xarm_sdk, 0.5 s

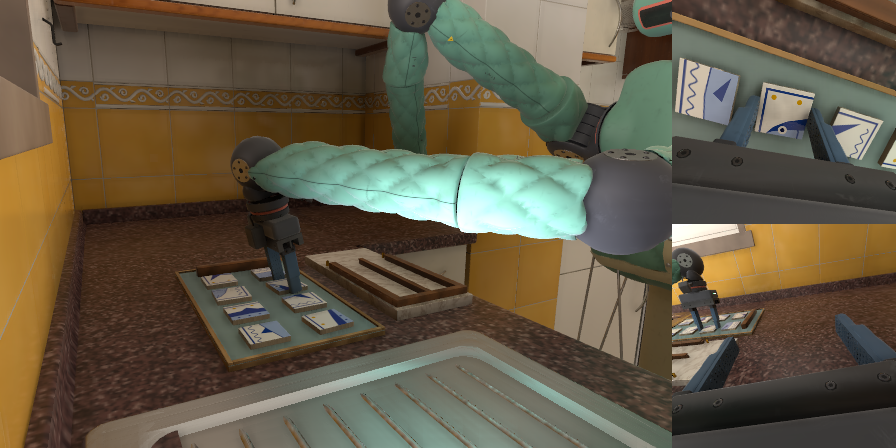R 586 -507 1039, 99 12 -1, 12 -99 7, 110. L 881 -177 933, -21 -3 -98, -13 99 0, 54. Camera 1121 553 1189, -41 -89 -20, -91 42 0
right.set_servo_cartesian([586.3, -507.4, 1039.5, 98.5, -85.8, 88.3])
right.set_gripper_position(850)
left.set_servo_cartesian([880.7, -176.8, 932.8, 180.0, -12.3, -172.3])
left.set_gripper_position(421)

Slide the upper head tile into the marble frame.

right.set_servo_cartesian([586.5, -507.6, 1039.2, 98.1, -85.7, 88.7])
left.set_servo_cartesian([880.2, -176.7, 944.8, 179.9, -12.3, -172.2])
left.set_gripper_position(343)
